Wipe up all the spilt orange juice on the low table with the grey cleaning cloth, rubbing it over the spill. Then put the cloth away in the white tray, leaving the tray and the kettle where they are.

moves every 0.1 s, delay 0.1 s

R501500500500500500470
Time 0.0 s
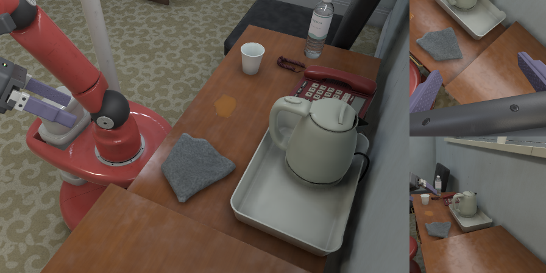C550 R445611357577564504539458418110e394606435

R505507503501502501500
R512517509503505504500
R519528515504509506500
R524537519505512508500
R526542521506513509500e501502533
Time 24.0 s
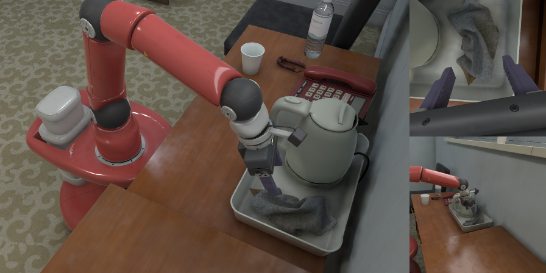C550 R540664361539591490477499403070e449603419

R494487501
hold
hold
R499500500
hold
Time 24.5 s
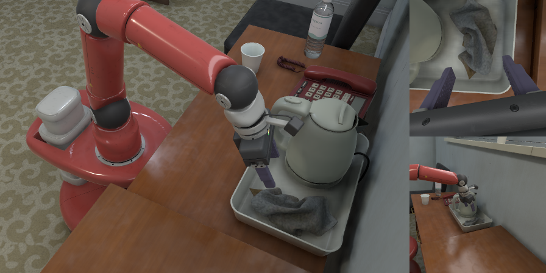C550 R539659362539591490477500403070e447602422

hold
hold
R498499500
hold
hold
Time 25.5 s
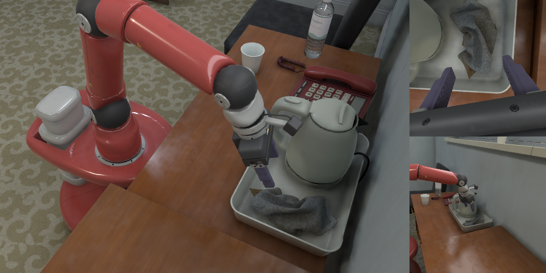C550 R538659362539591490477500403070e447602422

hold
hold
hold
hold
hold
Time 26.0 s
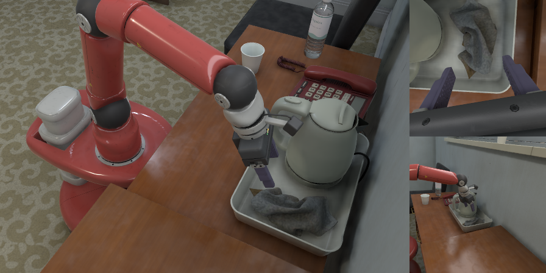C550 R538659362539591490477500403070e447602422

hold
hold
hold
hold
hold
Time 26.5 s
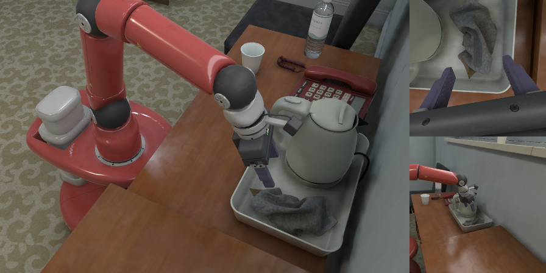C550 R538659362539591490477500403070e447602422

done
